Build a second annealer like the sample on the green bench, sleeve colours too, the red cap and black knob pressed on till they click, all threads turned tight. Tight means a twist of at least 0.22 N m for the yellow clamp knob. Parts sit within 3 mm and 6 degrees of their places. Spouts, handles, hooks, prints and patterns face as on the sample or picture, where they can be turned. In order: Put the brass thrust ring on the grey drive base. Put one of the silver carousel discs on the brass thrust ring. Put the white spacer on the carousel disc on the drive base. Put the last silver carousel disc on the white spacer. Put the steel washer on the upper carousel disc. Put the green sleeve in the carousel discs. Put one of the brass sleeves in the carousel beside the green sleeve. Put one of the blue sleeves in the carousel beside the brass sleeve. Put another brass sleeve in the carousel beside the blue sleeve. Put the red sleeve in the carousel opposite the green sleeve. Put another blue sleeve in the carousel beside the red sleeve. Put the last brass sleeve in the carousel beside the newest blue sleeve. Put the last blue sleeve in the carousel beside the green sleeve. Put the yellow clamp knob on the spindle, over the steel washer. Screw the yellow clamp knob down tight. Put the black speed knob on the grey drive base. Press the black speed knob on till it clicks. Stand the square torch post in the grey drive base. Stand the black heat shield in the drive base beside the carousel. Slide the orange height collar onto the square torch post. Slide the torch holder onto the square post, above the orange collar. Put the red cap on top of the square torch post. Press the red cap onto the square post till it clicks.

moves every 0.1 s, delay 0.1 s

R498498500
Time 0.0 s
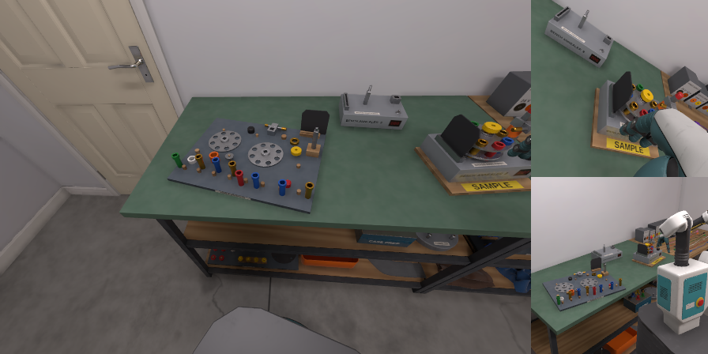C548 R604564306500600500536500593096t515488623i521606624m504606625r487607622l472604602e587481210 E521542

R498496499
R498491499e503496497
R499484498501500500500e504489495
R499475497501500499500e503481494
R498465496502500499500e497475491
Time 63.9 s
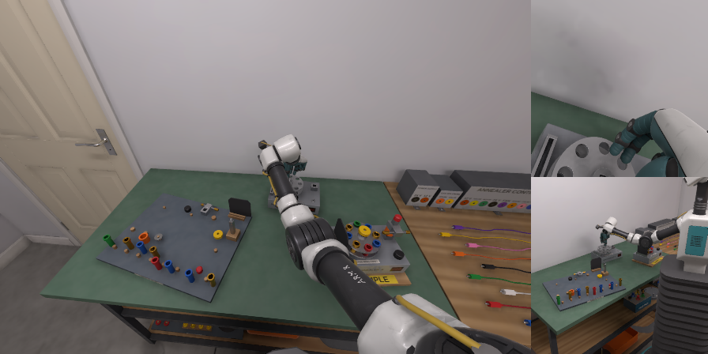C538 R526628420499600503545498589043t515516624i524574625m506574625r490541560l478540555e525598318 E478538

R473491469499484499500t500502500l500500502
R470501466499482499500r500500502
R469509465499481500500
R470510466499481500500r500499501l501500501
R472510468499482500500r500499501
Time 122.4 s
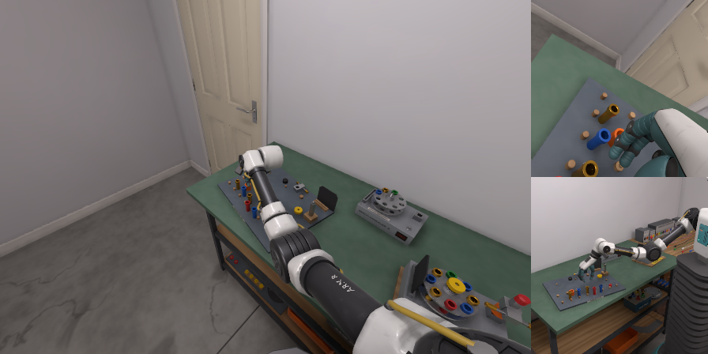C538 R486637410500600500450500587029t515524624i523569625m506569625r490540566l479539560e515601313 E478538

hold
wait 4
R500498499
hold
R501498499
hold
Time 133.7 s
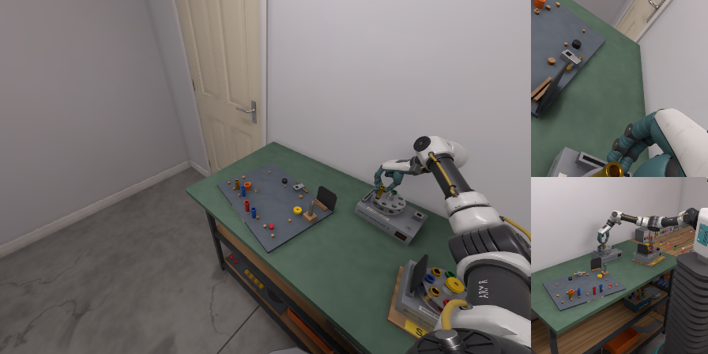C538 R610624395497600502450497586014t515533624i523563625m506560625r490543556l478542551e599581299 E478538

R499501498
R498503499
R499504498
R499504498
R499503498
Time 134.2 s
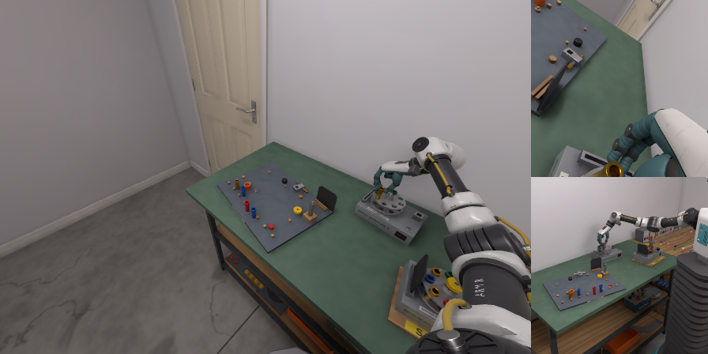C538 R610626395497600501450498586014t515533624i523563625m506560625r490543556l478542551e597582300 E478538

R498502498
hold
hold
R499497498
hold
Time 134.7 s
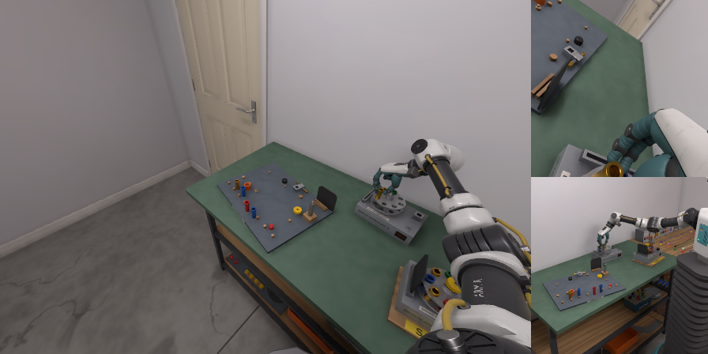C538 R610627395497600501450498586014t515533624i523563625m506560625r490543556l478542551e597582300 E478538

hold
R499495498
R499492498
R499489498
R498490497
R498492498
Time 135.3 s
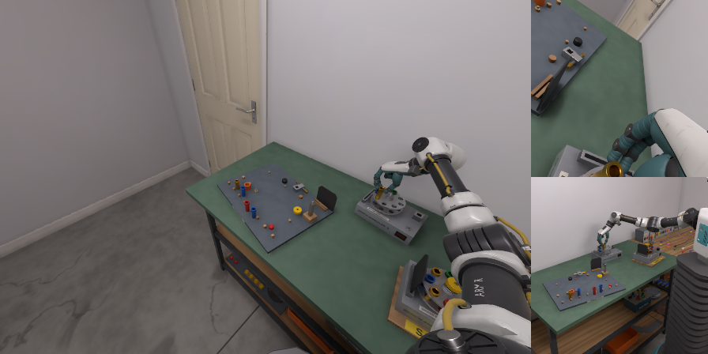C538 R610626395497600501450498586014t515533624i523563625m506560625r490543556l478542551e597582300 E478538

hold
R499497498
hold
hold
R499500498
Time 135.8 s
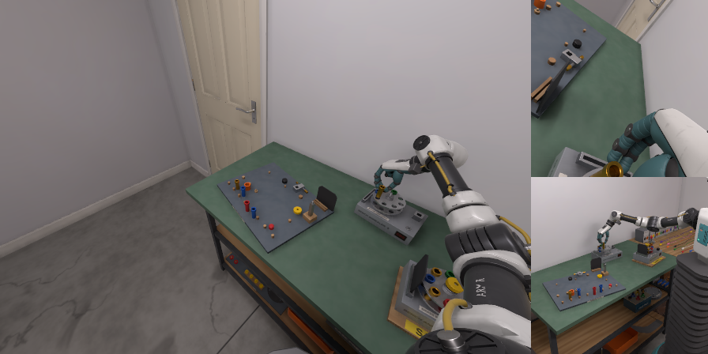C538 R610624395497600501450498586014t515533624i523563625m506560625r490543556l478542551e598581300 E478538

R499502498499500500500
R499504498
R498504498
R498504498
R499503497
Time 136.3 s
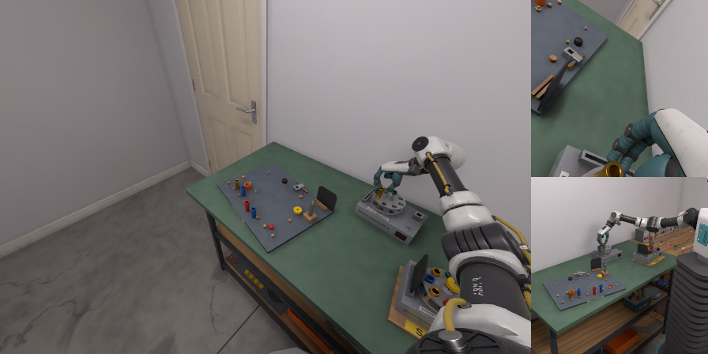C538 R610626395497600500450499586014t515533624i523563625m506560625r490543556l478542551e597582301 E478538

R499501497
hold
hold
hold
R499502498
R499506498
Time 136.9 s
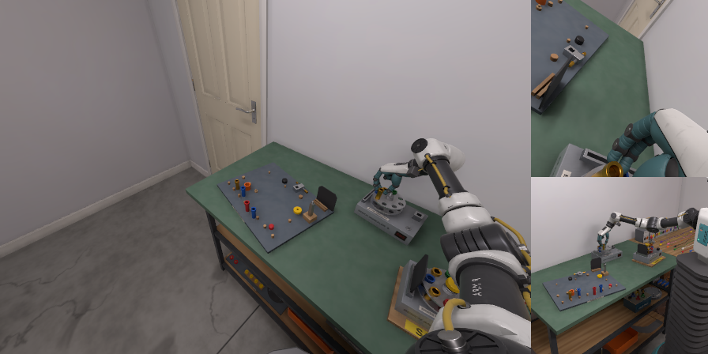C538 R610627395497600500450499586014t515533624i523563625m506560625r490543556l478542551e596582301 E478538

R498510498
R498511498
R498511498
R499509498
R499506498
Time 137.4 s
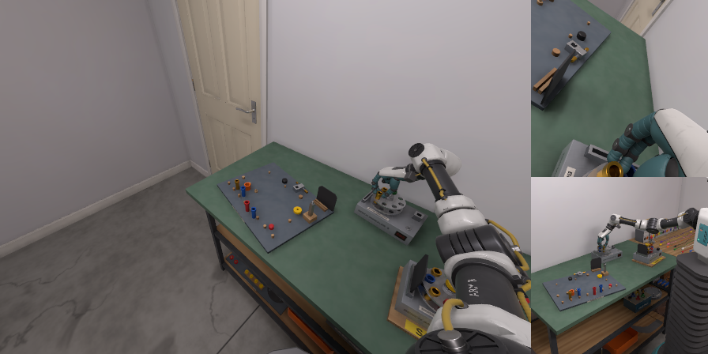C538 R610633395497600500450499586014t515533624i523563625m506560625r490543556l478542551e595584301 E478538

R499505498
hold
hold
hold
Rt501510497i499493498m500497499
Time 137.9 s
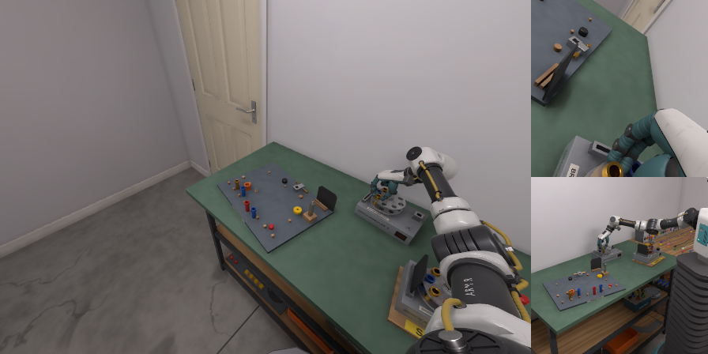C538 R610635395497600500450499586014t515533624i523563625m506560625r490543556l478542551e594585302 E478538

R499498498500499499500t500503499i500498499m500499500
Rt500499500i500501500m500501500
R498497498t500497500i500503500m500503500
R498492497t500495500i499505500m500505500
R497484497501502500500t500498500i500502500m500503500r500499502l500499501
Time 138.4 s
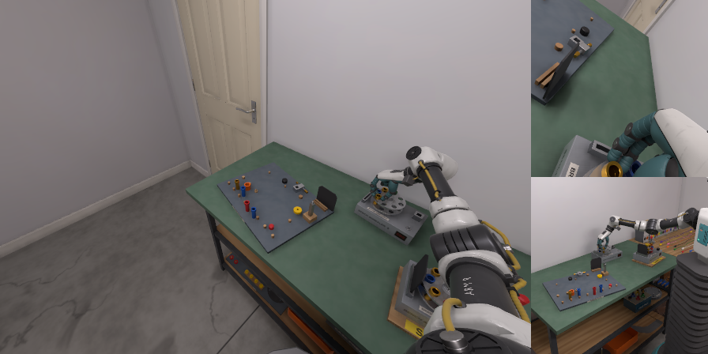C538 R610635395498600500449499586018t515531624i524565625m506562625r490543556l478542551e593585302 E478538

R491473498501503500500t500493500i500506500m500507500r500500503
R481467498500505500500i500503500r500498506l501498505
R464475499500507500500r500499503l501499503
R449489499500509500500r500500502l501499506
R440501500500511500500r500500502
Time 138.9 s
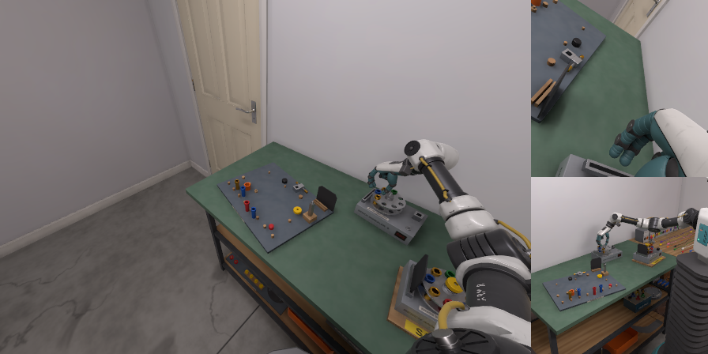C538 R604625395498600500454499589033t514523624i523570625m507570625r490541561l478540554e599583297 E478538

R438503500500512500500r500500503
R439505501500512500500l500500502
R440505501500511500500r500500502
R439505501500511500500
R440504501500512500500r500499501
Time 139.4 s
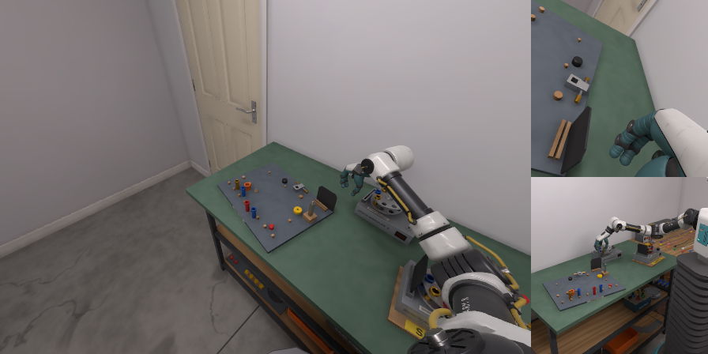C538 R576627396499600500471499596033t514522624i523570625m507571625r490542564l478539559e593596295 E478538

R440504501500512500500r500499501
R439504501500512500500
R439505501500511499500
R440505501500511499500
R440505500500512499500
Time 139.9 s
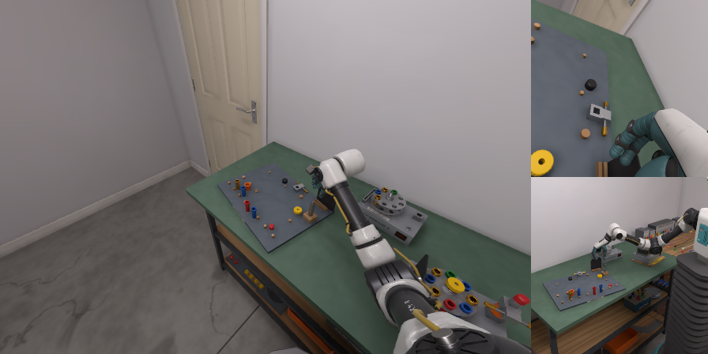C538 R548630397498600501489499599033t514522624i523570625m507571625r490541566l478539559e565614300 E478538

R441505500500512499500
R441504500500511499500
R440504501500511499500
R440504501500512499500
R440505500500512499500
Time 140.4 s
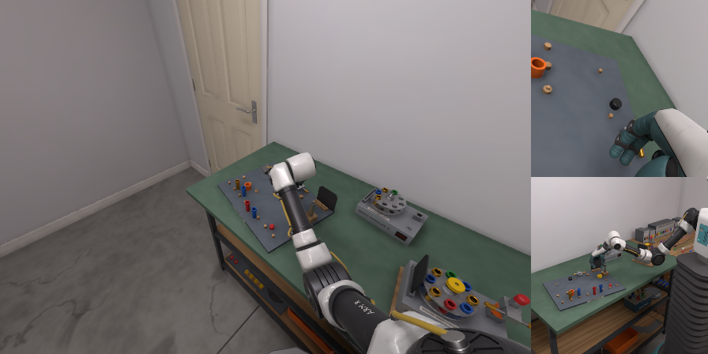C538 R521633398499600500508500600033t514522624i523570625m507571625r490541566l478539559e531617302 E478538

R440505500500512500500
R442504500500511500500
R445504501500510500500
R450503500500509500500
R463502500500507500500
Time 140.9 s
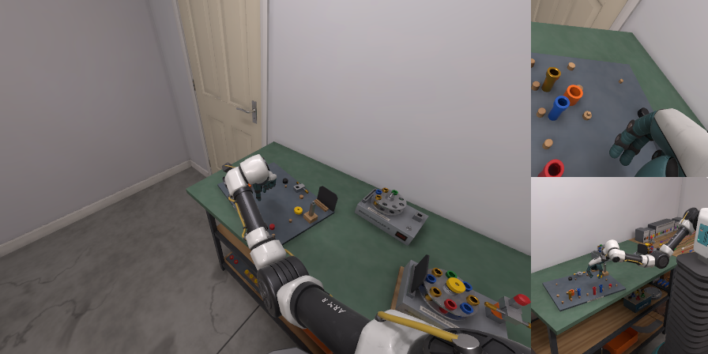C538 R496636399500600500525500597033t514522624i523570625m507571625r490541566l478539559e508610301 E478538

R476500499500505500500
R489500499
R495499499501501500500
hold
hold
